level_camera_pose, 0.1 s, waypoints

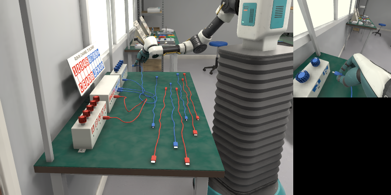R -81 416 1777, -51 86 3, 6 0 100, 2, tips 16 34 125, 16 56 126, 6 45 63, -10 43 56, -22 42 51. Base. Camera 507, 0 35 94, 100 1 0
R480604694449586503506500600002t500500500i500500500m500500500r500500500l500500500 B500500500

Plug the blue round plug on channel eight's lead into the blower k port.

R476613695448585504506500600000t500514495i502487495m500499501
